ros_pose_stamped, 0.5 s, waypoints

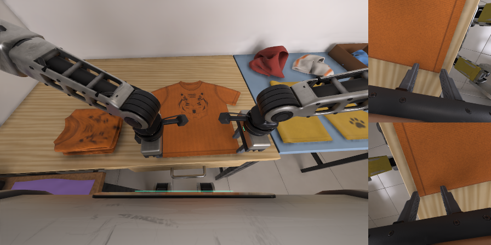R 274 -189 832, 0 0 -100, 100 3 0, 44. L 258 85 833, 0 0 -100, -100 -8 0, 44. Base. Head 0 58. Camera 109 0 1234, 53 0 -85, 0 -100 0
right_pose: {position: {x: 0.2740, y: -0.1890, z: 0.8322}, orientation: {x: -0.698, y: -0.716, z: 0.000, w: 0.000}}
right_gripper: {position: 0.0440}
left_pose: {position: {x: 0.2582, y: 0.0848, z: 0.8325}, orientation: {x: 0.736, y: -0.677, z: -0.002, w: 0.001}}
left_gripper: {position: 0.0440}
base: {forward: 0.0000, left: 0.0000, turn_left: 0.000}
head: {pan: 0.000, tilt: 1.013}

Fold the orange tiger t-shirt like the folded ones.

right_pose: {position: {x: 0.2731, y: -0.1888, z: 0.8196}, orientation: {x: -0.688, y: -0.726, z: 0.000, w: 0.000}}
left_pose: {position: {x: 0.2569, y: 0.0834, z: 0.8199}, orientation: {x: 0.728, y: -0.686, z: 0.001, w: -0.001}}
base: {forward: 0.0001, left: 0.0000, turn_left: 0.000}
head: {pan: 0.000, tilt: 1.014}
